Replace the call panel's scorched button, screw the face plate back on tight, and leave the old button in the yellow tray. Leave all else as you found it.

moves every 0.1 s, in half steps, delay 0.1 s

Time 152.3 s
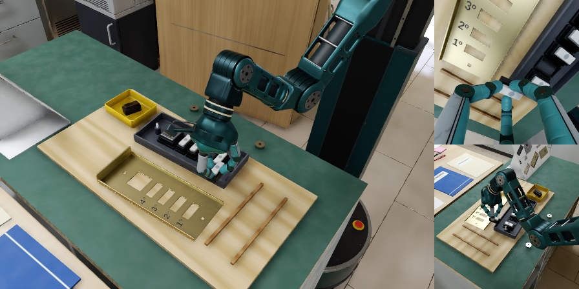C544 R503663401504600504553495584018t500484651i513507653m482511653e556641444

R479504589504506498500
R481504574504506498500
R487506556504504498500
R492510533
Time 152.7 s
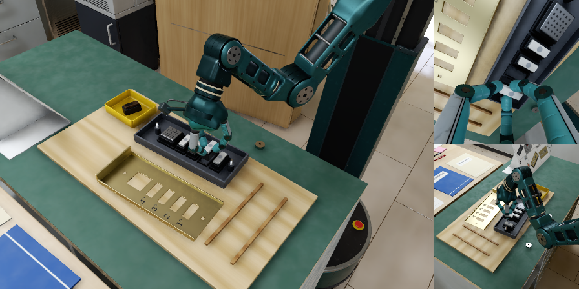C544 R500664417505600506556492582018t500484651i513507653m482511653e555643451

R496508517
R498504506
hold
hold
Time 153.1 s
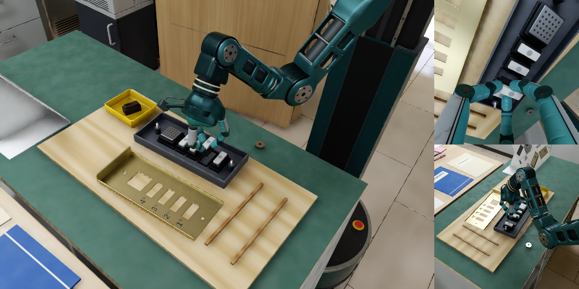C544 R499665419505600507556492582018t500484651i513507653m482511653e555643453

R501504498
R501510498503500499500
R501514498504498501500
R501516498503498502500
R500520500
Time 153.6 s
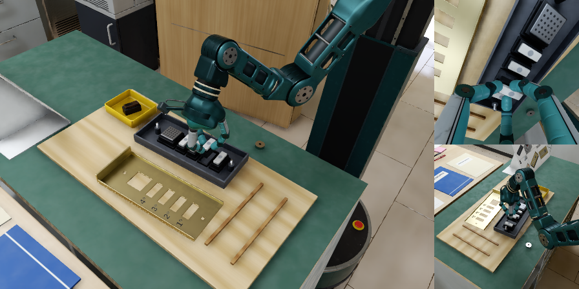C544 R499667419505600508556490582018t500484651i513507653m482511653e556644452

R500522500
R502522501
R500522500
R500518500
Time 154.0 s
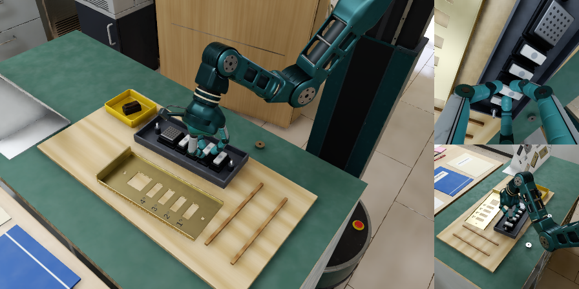C544 R499672419505600509556490582018t500484651i513507653m482511653e558645453

R500514500
hold
hold
R500500500
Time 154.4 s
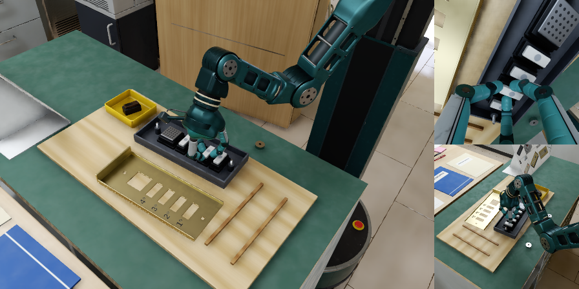C544 R499673419504600508556491582018t500484651i513507653m482510653e559646453

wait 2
R500500500
hold
Rt500501500i493496496m509495496
Rt500498501i499500498m504498498
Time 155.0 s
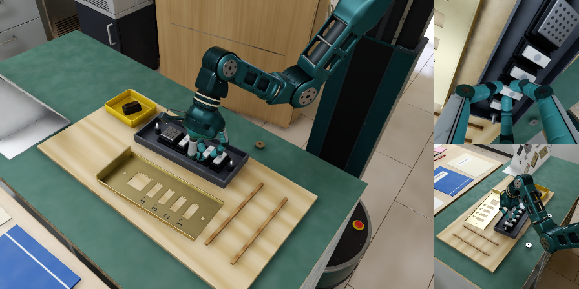C544 R499673419505600509556490582018t500484651i513508653m482510653e559646453

Rt500495501i504503499m500500499
Rt500495501i505503499
Rt500495501i506503500
Rt500498501i503502501
R500494500i503502501
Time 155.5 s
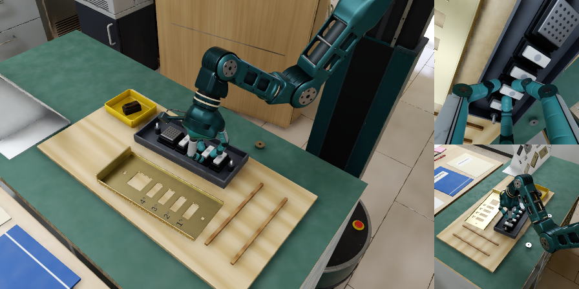C544 R499673419505600509556490582024t500478652i517510651m482510652e559645453

R502484501
R500468500t500501500i502501501
R500452500i500500501
R500450500i499500500
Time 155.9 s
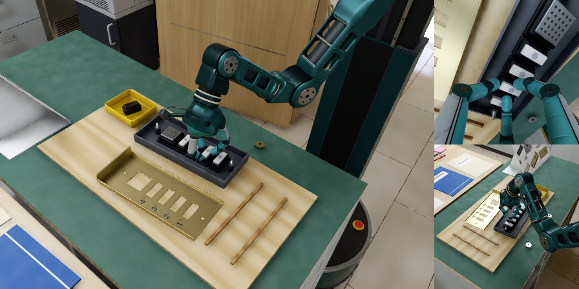C544 R499669419504600509556490582026t500479653i519511653m482510652e557644452

R500462500
R500480500
hold
hold
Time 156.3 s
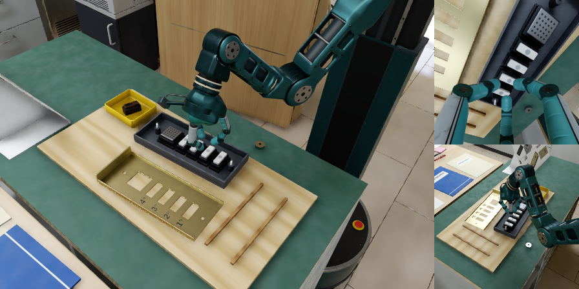C544 R499662419504600509556490582025t500479653i519511652m482510652e554642451

hold
R492502494t500496500i503502500m496502500
R480504484499500502500t500490500i508505500m491505500
R462510470496500502500t500485500i513507500m487507500
R444514458493500503500t500483500i515509500m485509500
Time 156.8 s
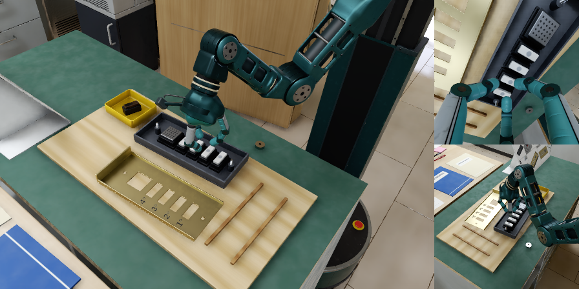C544 R497663417504600508556491582038t500472653i523513652m477513652e552640450

R429516445493498503500t500483500i516509500m484509500
R419518438492498504500t500483500i516509500m484509500
R424518442491498506500t500483500i516509500m484509500
R435516449t500483500i516509500m484509500
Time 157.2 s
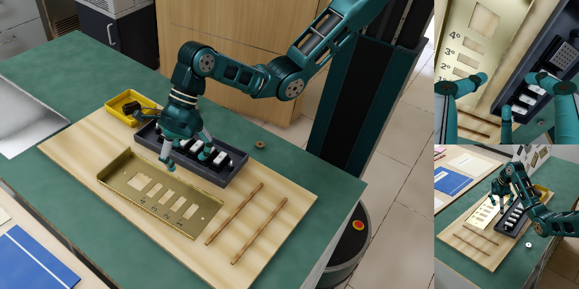C544 R482667406503600504555495583081t500450653i542524653m458524653e544631445

R454510464494500506500t500482500i516509500m484509500
R470504477t500482500i516509500m484509500
R485502490t500482499i516509499m484509499
Rt500483498i516509498m484509498
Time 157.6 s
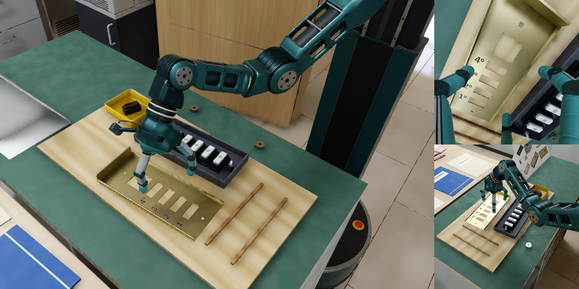C544 R473668399501600501555499583127t500427653i562536653m438536653e540625442

Rt500484495i516509495m484509495
Rt500483492i515509492m485509492
Rt500486491i512507491m488507491
hold
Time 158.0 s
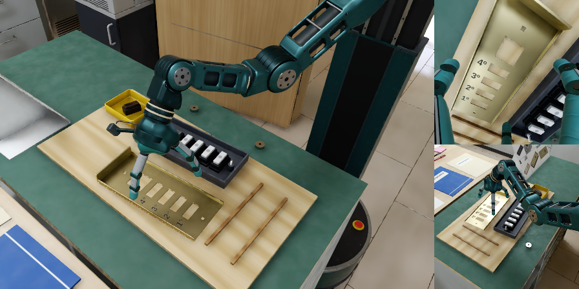C544 R473668399500600500555500583148t500405647i581547647m419547647e540625442

hold
hold
hold
hold
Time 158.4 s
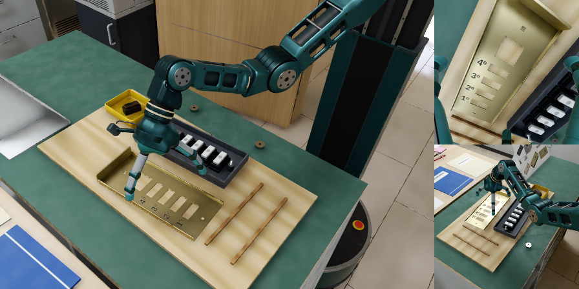C544 R473668399500600500555500583148t500399642i586550642m414550642e540626442

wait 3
R500510500
R500522500
R500540500
R498548499
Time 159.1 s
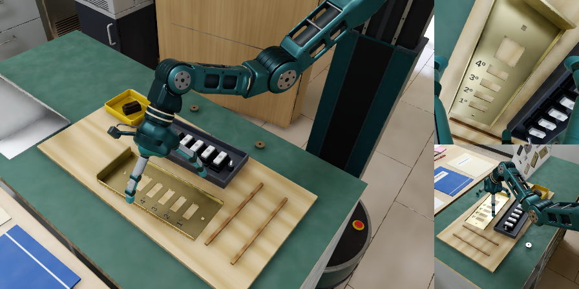C544 R473673399500600500555500583148t500399642i586550642m414550642e540626443

R500546500
R500534500
R501522498
R501512498
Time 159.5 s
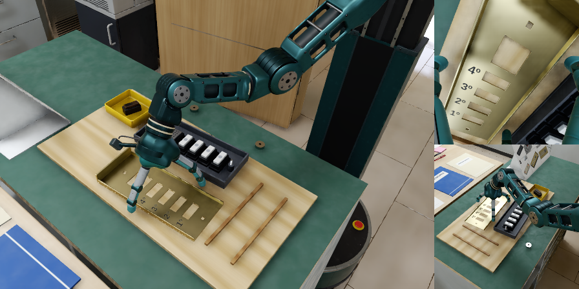C544 R473680399500600501555499583148t500399642i586550642m414550642e541627443

R500506500
hold
hold
hold
Rt500506504i497498503m503498503
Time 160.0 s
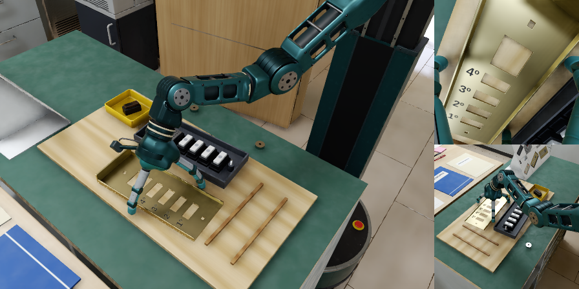C544 R473681399500600500555500583148t500399642i586550642m414550642e541627443

hold
Rt500505504i496498503m503498503
Rt500503502i496498503m504498503
Rt500503502i496498503m504498503
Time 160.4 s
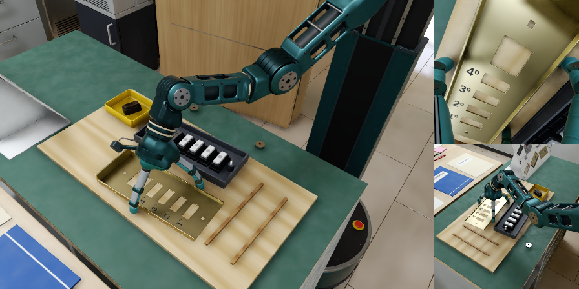C544 R473681399500600500555500583148t500405646i583548645m417548645e541627443

Rt500504502i497498503m504498503
Rt500503502i496498503m504498503
Rt500503502i496497503m504498503
Rt500503502i495497503m505497503
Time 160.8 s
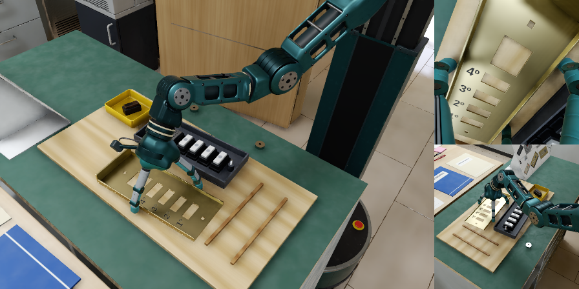C544 R473681399500600500555500583148t500408648i580546648m420546648e541627443

Rt500504502i495497503m505497503
Rt500504502i495497503m506497503
Rt500500499i495497503m505497503
Ri495497503m505497503
Ri494497503m505497503
Ri494496502m506497502
Rt500500501i493496502m507496503
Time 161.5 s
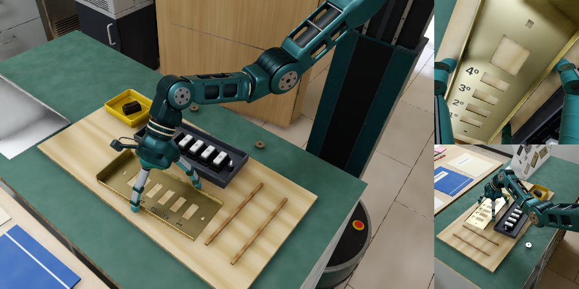C544 R473680399500600501555499583148t500408648i576544651m423544650e541627443

Ri499499501
Ri502501499m504498502
hold
Rm504498502
hold
R498504499499500502500t500505502i499500500m501499500
Rt500509504i493496503m507496503
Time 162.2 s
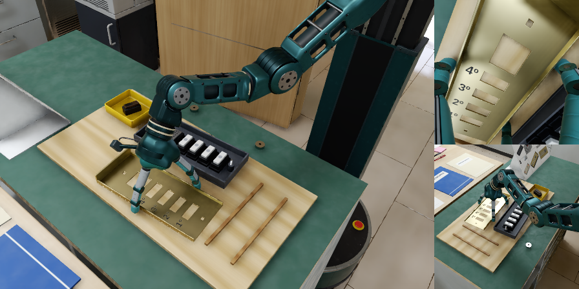C544 R473680399500600500555500584148t500408649i577544650m424544651e541627443

Rt500513505i487492505m514492505
Rt500514505i484491506m518490506
hold
R500504500
R500500500i487493504
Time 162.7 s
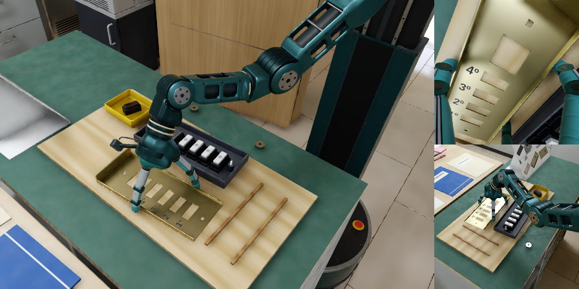C544 R473680399500600500555500584148t500410650i574542651m426543651e541627443

R498488499
R498472499i489494504m514492505
R498452499t500515505i492495503m510494503
R500436500m507495503
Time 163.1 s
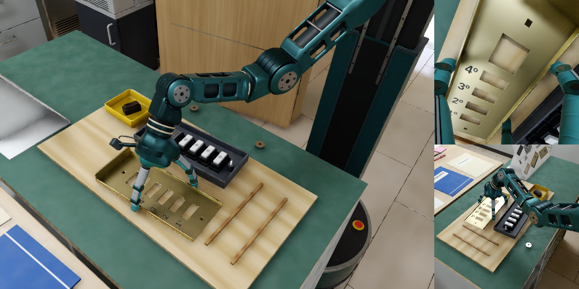C544 R473677399500600500555499584148t500408649i570541653m431540653e541627443

R500436500i493495502m507494502
R500452500t500516506i494495503m507494503
R500472500t500517506i494495503m507493503
R500488500i494494502m506493502
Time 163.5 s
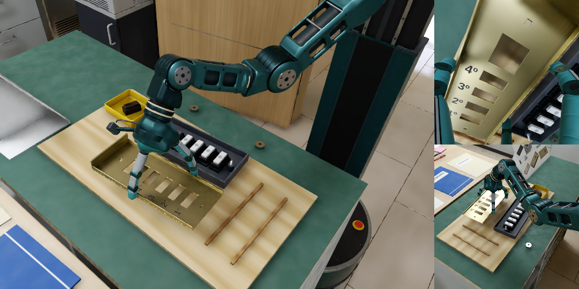C544 R473666399500600500555500584148t500408649i571541653m430540653e540625442

Ri494494502m506493502
Ri495493502m506492502
Ri495493502m506492502
R504498505i496493502m505491502
R507498514t500518506i496493502m505491502
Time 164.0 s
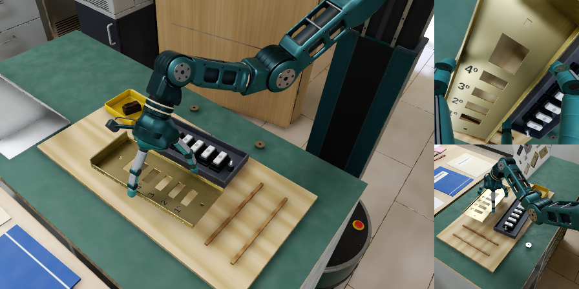C544 R473666399500600500555500584148t500408649i571541653m431540653e540625442

R515498532i496492502m505491502
R524498550i497492502m505491502
R534498568499500497500i497492502m504491503
R540498584i497492502m504491503
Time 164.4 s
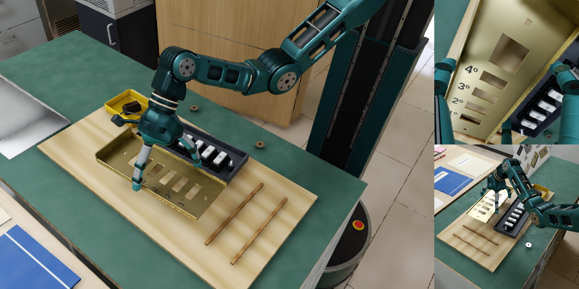C544 R476666406500600500555500584148t500408649i571541653m431540653e543632448

R542498591501500498500t500518506i498492501m504490502
R545498595i498492501m504490502
R542498588502500497500t500519506i498492502m503490502
R535500577i498492502m503490502
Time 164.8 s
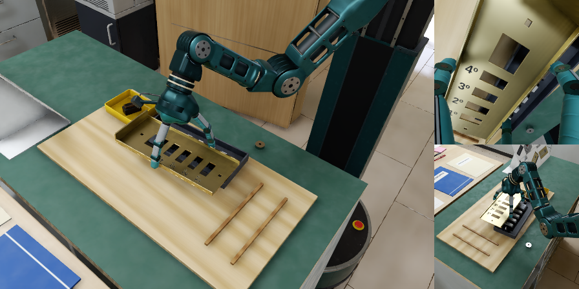C544 R485666425500600500555500583148t500408649i571541652m430540653e550641458

R527500557i498492502m503490502
R518500538i498492502m503490502
R510500521501500498500i498492502m503490502
R504500508i498492502m503490502
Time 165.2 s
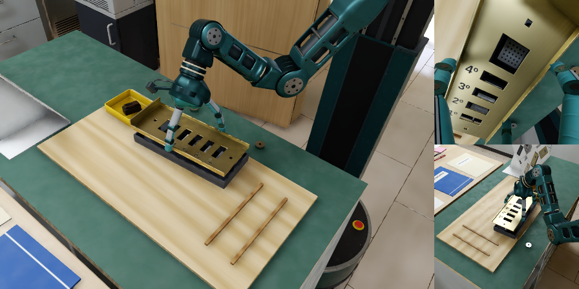C544 R490666435502600501555498584148t500409649i571541652m430540653e553644462

Ri498492501m503490502
Ri498492501m503490502
Rt500519506i498492501m503490502
Ri498492502m503490502
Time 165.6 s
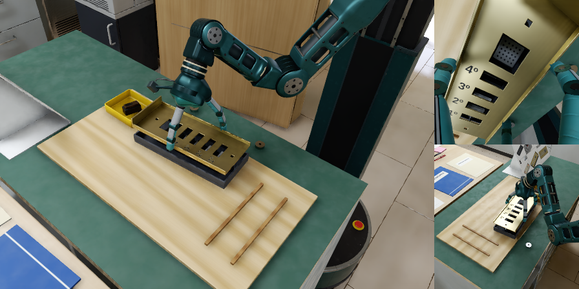C544 R490666436502600501555498584148t500409649i571541652m430540653e553644462

Ri498492502m503490502
R500500500i498491502m503490502
R500502500i498491502m503490502
R502508501i498491502m503490502
R502510501i498491502m503490502
R502514501i498491502m503490502
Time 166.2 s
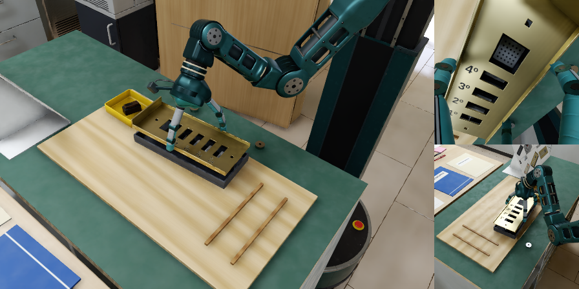C544 R490668436502600501555497584148t500409649i571541652m430540653e554644462

R500516500i498491502m503490502
R500518500i498491502m502490502
R500518500i498491502m502490502
R500516500i498491502m503490502
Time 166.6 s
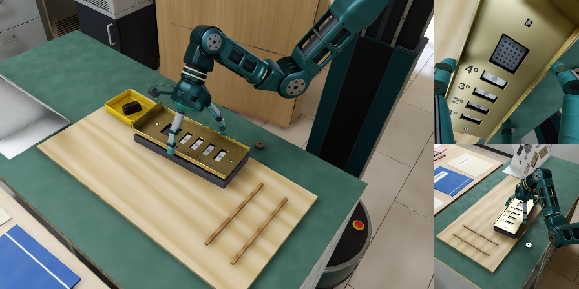C544 R490671436502600501555497584148t500409649i571541652m430540653e555645463

R500512500i498491502m503490502
R500506500i498491502m503490502
Ri498491502m503490502
Ri498491502m502490502
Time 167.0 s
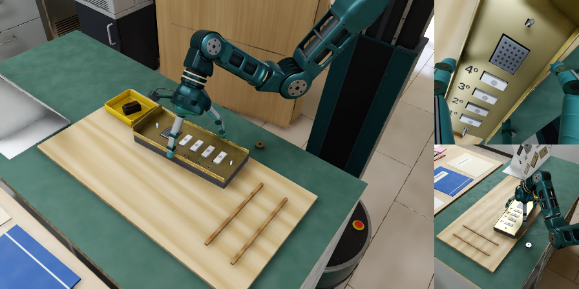C544 R490673436502600501555498584148t500409649i571541652m430540653e556646463

Ri498491502m502490502
Ri498491502m503490502
R500498500500500500500i498491502m503490502
Ri498491502m503490502
Ri498491502m502491502
Ri498491502m502490502
R500498500i498491502m502490502
Ri498491502m503490502
Ri498491502m503490502
Ri498491502m503490502
R500500500t500514505i498495501m502495501
Rt500504502i500498501m500498501
Rt500499500i501500500m499500500
Ri501501500m499501500
Rt500499499i502501500m498501500
Rt500499499i503502499m497502499
Rt500497497i507504496m494504496
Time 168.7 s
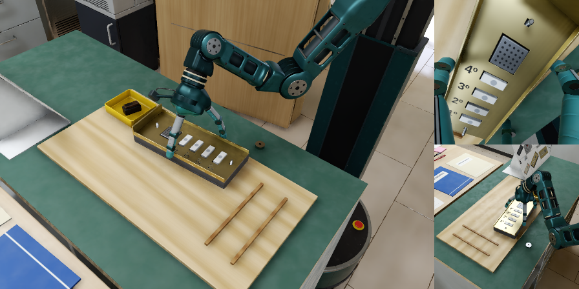C544 R490673436502600501555498584148t500405647i574543652m427542653e556646463

Rt500494495i512507492m488507491
Rt500491492i514508489m485509488
Rt500494495
Ri505503495m494504495
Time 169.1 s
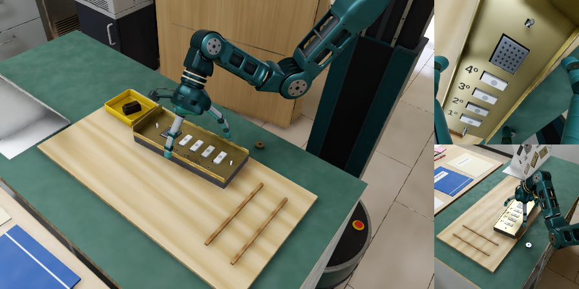C544 R490673436502600501555498584148t500397640i587550642m414550642e556646463

Rt500501500
Rt500501501
hold
R500498500
R502490501
R502478501
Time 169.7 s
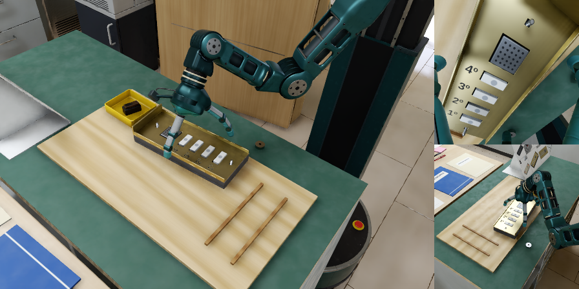C544 R490673436502600501555498584148t500398641i588551641m412551641e556646463

R500460500
R500448500
R500452500
R500466500
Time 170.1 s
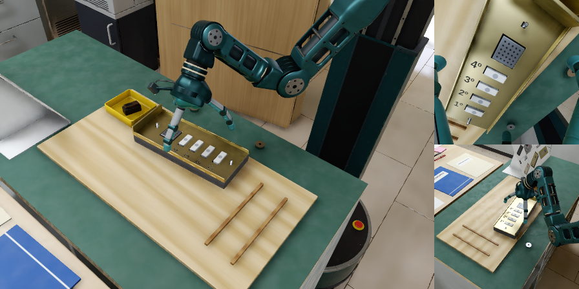C544 R490664436501600501555498584148t500398641i588551641m412551641e552643462

hold
R501494498
hold
hold
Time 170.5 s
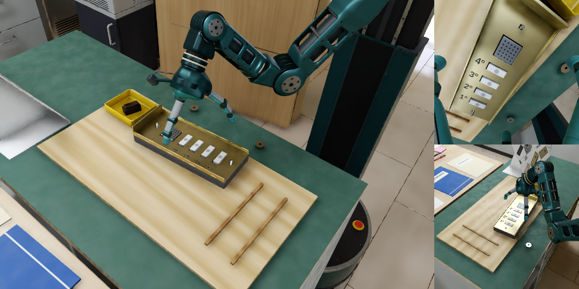C544 R490661436502600501555498583148t500398641i588551641m412551641e551642462

R499498509500502500500t500504503i497498502m503498502
R499496519500506500500t500510507i493496506m508496506
R500492536500514500500t500513508i490494508m510494508
R502490552500520500500t500512507i491495507m509495507
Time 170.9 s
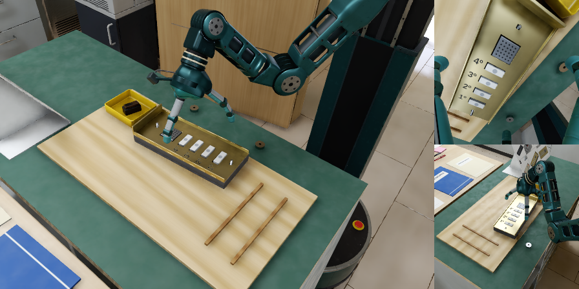C544 R490661438502600501557498582148t500404646i584549644m416549644e551643463

R500490568502526501500t500509506i491495507m509495507
R500492579502530501500t500506504i491495505m509495505
R500496587499534502500t500506502i490494503m510495503
R500502587499534502500t500507500i490494501m510494501
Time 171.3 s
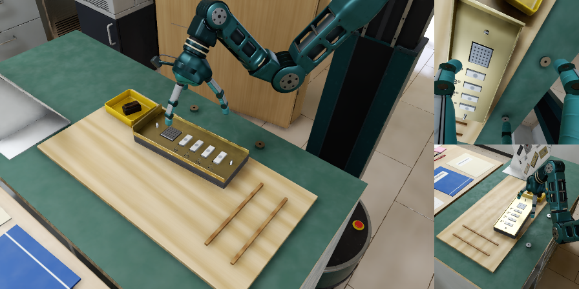C544 R490659450501600501570498572148t500415652i575543651m425543651e552644468

R500514582502532501500t500507499i490494500m510494500
R501526573502528501500t500506500i490494500m510494500
R500534560502524501500t500507500i490494500m510494500
R500536546502518501500t500508500i490494500m510494500
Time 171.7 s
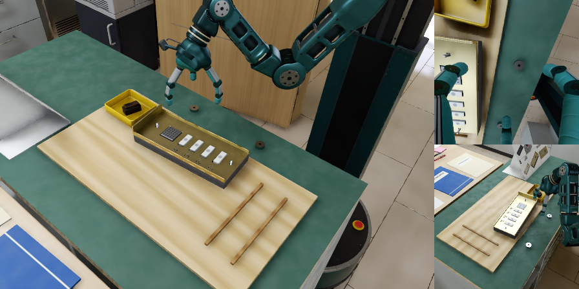C544 R490663469500600500585499552126t500425653i560535653m440535652e557647476

R499530531500512500500t500508500i490494500m510494500
R499524519500508500500t500508500i490494500m510494500
Rt500508500i490494500m510494500
Rt500509500i490494500m510494500
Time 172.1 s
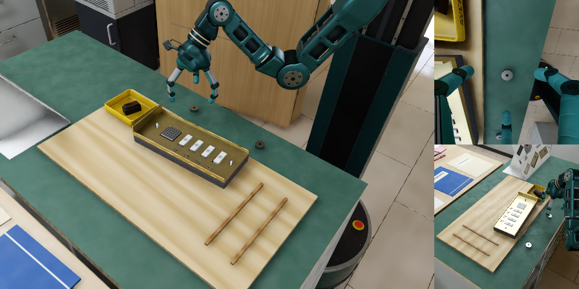C544 R490668475501600500589499545100t500435653i548527652m452527652e560649477

R500500500t500509500i490494500m510494500
Rt500510500i490494500m510494500
Rt500509500i490494500m510494500
Rt500510500i490494500m510494500
